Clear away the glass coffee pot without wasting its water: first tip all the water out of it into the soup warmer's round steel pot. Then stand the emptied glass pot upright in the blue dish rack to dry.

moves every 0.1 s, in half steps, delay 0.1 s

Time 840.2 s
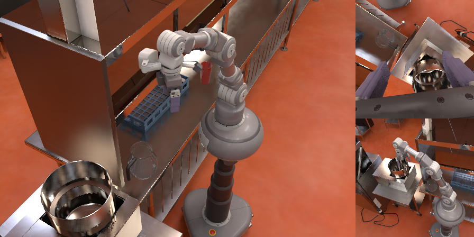C545 R499717489500600500526500403094e545699547

hold
R496508502500504500500
R490520503500510502500
R480540507500520502500
R471558510502530502500
R463576514502540504500
R457592515502546504500
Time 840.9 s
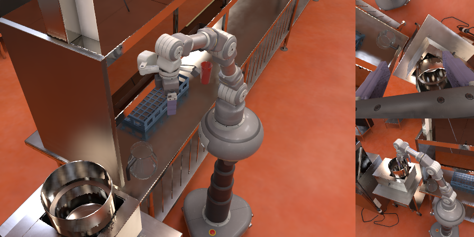C545 R497721490500600500520500402094e546698549

R455600517502550506500
R455606521502552506500
R454608523502554506500
R456610525502554506500
R458610527502554506500
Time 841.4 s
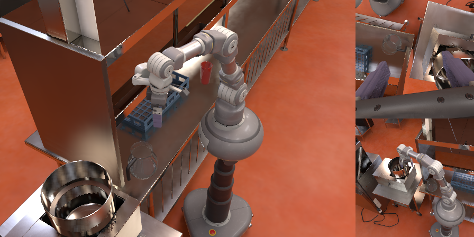C545 R488742493497600502484502401094e547697552

R460610528502552506500
R462612528502552506500
R464612530502552504500
R466612532502554504500
R468612534502554506500
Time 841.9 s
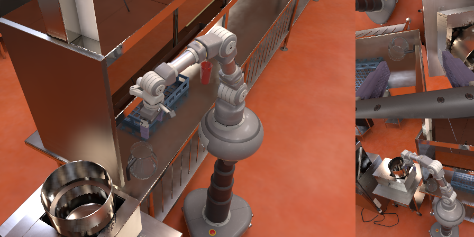C545 R480764498495600505450502414094e546697551

R470614534502554506500
R472614534500552506500
R474614534500552506500
R474614536500552508500
R478614539500552508500
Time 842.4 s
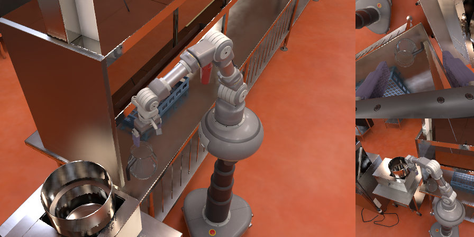C545 R474784504494600507424500435094e542700548

R478614539500552508500
R478614539500552508500
R478616539500554508500
R480616539500554508500
R482616539500554508500
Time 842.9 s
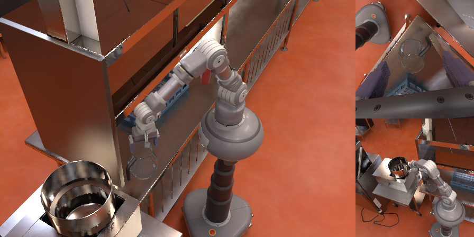C545 R469809512492599510405495469094e536705541

R481614541499552510500
R483614541499552510500
R481614541499552510500
R483614541499552510500
R484608539499548510500
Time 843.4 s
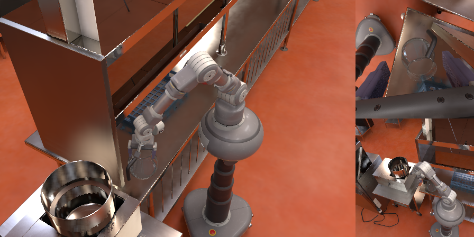C545 R465832520490599513401490505094e527715532

R486598535499544510500
R488582529499538510500
R493564524500530508500
R495542516
R497522510500510502500
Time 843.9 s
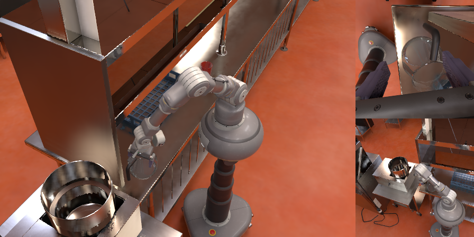C545 R463850526489598516407484532094e520726525

hold
hold
hold
R494508506
R487518511
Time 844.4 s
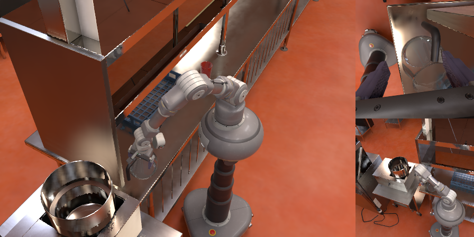C545 R462854528488598516409483538094e519728524

R477534521
R470546528
R470556530
R474562528
R481562521
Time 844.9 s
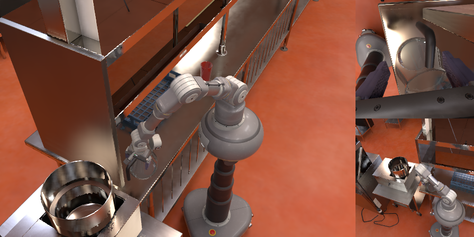C545 R457862532488598516409483538094e513734525

R491556513
R506542500500498500500
R520524493
R525510489502494498500
R525500491506490494500
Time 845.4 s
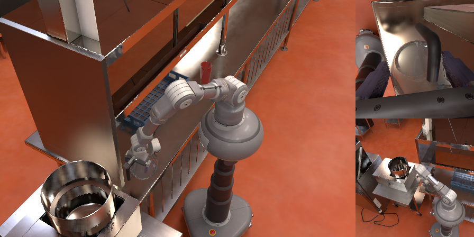C545 R457871533489598516409483537094e508741524

R522498493508486493500
R524496495511482491500
R526496496511480489500
R528494498511478487500
R530494498513478487500
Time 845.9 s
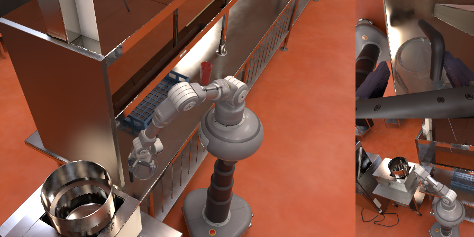C545 R461871532491597520405486528094e510741521

R532494500515476487500
R534492500517474487500
R534492502517474487500
R534492504519474489500
R532494506519474489500
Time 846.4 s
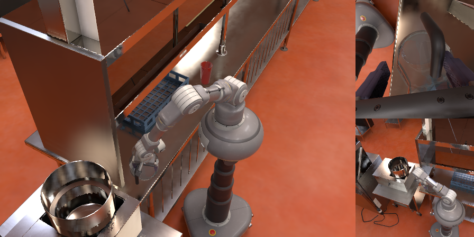C545 R468869532496595530401493509094e514741517

R532494506517474491500
R528494506514478493500
R522494505512482493500
R516496505510488495500
R510498503506492496500
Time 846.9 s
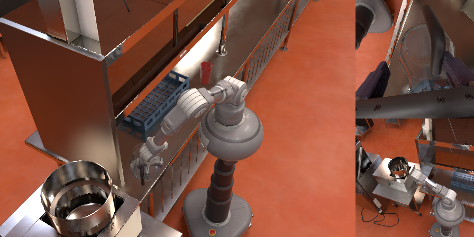C545 R473868533496592539400499493094e520742512

hold
hold
hold
R493508492506502500500
R485520485512504501500
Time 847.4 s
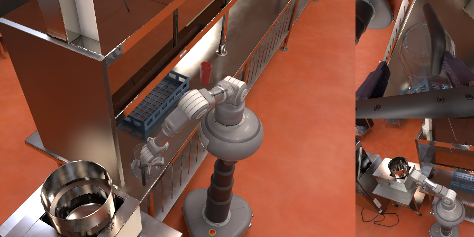C545 R474868533496591541400500490094e521742511

R475532476520508501500
R470540472524510501462
R468544470526510502500e494596468
R468546470526510502500
R473552484522508501500
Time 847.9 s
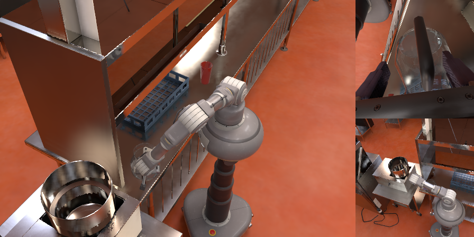C545 R469875528499585553400501496089e521755505

R478556503518508503500
R485552519
R492544528506502502500
R497528522
hold
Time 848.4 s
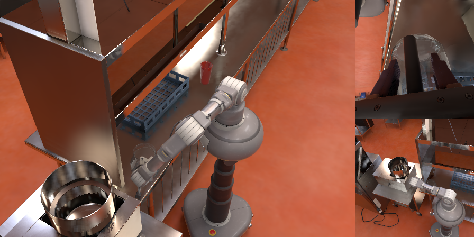C545 R465884530500579562400500500056e518772503

hold
R502502504500500500460
R502502504500500500460
R502502502500500500460
R500502502
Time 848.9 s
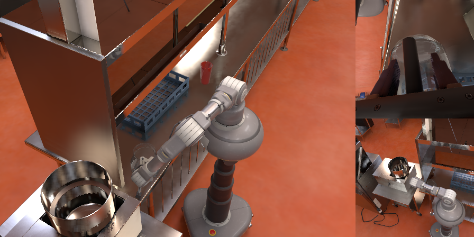C545 R465885530500579562400500500055e517773503

R500500502500500500460
R500498500500500500476
hold
R500488498
R500476494
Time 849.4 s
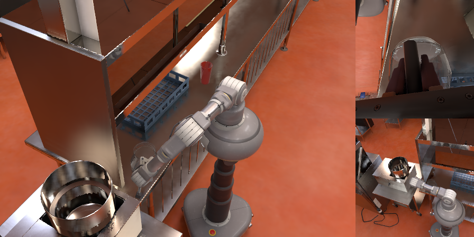C545 R465886531500579562400500500024e517773504

R501460490
R501446488
R501440486
R501442486
R500458492
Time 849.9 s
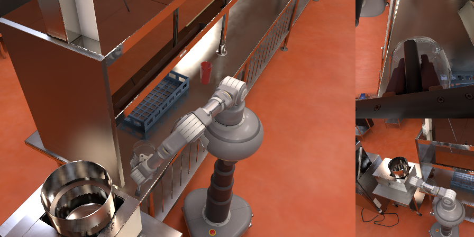C545 R465878528500580561400500500024e518767504

hold
R502488500
hold
hold
hold
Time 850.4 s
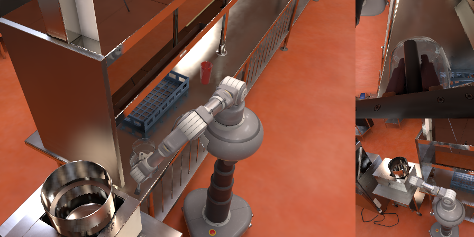C545 R465874527500580560400500500024e520764503

R500496500506500500500
hold
R500492500
R502484502e500488500
R502470502e500472502
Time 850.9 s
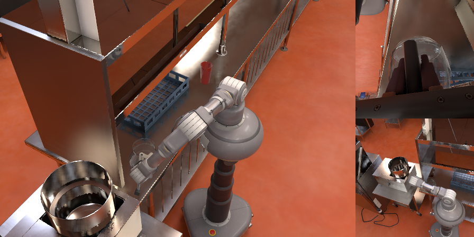C545 R465874527500579561400500500024e520764503

R502454502e500458500
R500440500e502446500
R502426500e504436498
R502424500e506434498
R502432502e506440496
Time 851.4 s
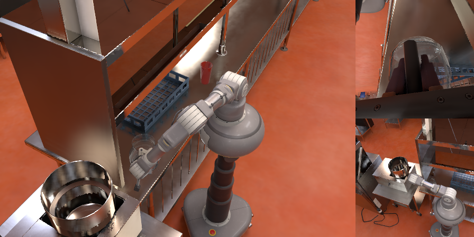C545 R465865527500579561400500500024e519756504

R502436502e504442496
R500438500e502444496
R500436500e502442498
R500434500e502442498
R502436502e504442496
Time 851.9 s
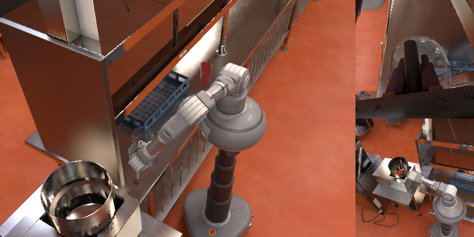C545 R465852527500579561400500500024e520743504

R502434502e504442496
R502434502e504440496
R502432500e504440496
R500434500e502440498
R500440500e502446496
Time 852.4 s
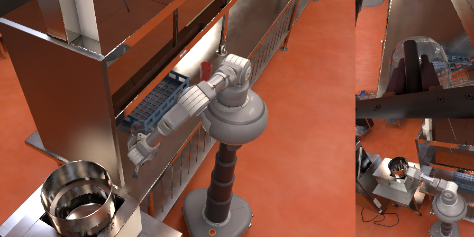C545 R465840527500579561400500500024e520731504

R500452502e502458496
R502468502e502474496
Re504488496
hold
hold
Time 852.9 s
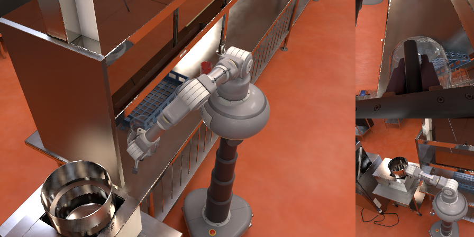C545 R465834528500579561400500500024e519723504

R504492498
R515484489500492498500
R527472478496482498500
R546458461490466495500
R561444448486456493500
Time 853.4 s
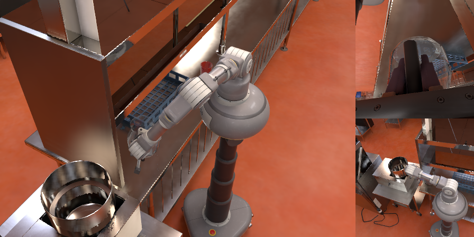C545 R466832526498580560400500497024e521720503

R568430434483444489500
R569418428481436487500
R563410426481432485500
R557406425481430483500
R546404429483428483500
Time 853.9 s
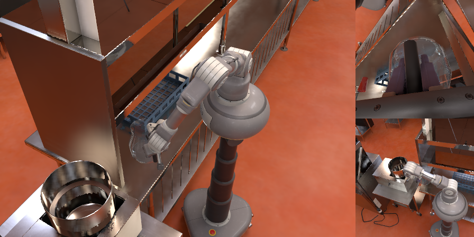C545 R479818512482589541411503455024e534699504

R536402432483428483500
R526400437487428483500
R516398441489428483500
R505396444491426485500
R497396448491424485500
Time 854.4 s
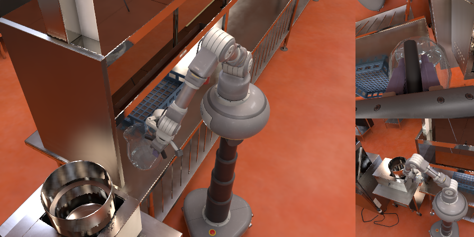C545 R486800499479596520445505417024e539678518

R489398451493424488500
R481398457493424488500
R470400462495424490500
R464402466496424492500
R456406471496424494500
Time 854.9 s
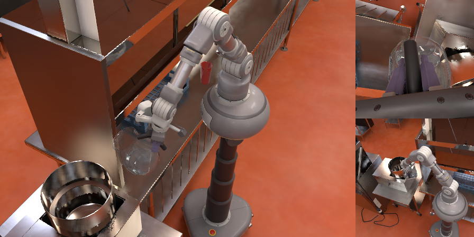C545 R484782490484599505490504401024e535668534

R451412477498424494500
R443416480498424494500
R437420484500424496500
R431424488500424496500
R426428491502424498500
